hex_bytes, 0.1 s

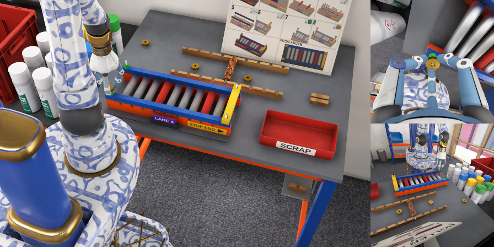R -258 975 1022, 0 100 -1, 92 0 -39, 24, tips 0 -19 145, 17 9 146, -18 9 146. Base. Camera 1077, -1 75 66, 100 1 0

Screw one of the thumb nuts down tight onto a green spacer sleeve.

80080080080B7F4ACEF00800800800800800800800800800800800800
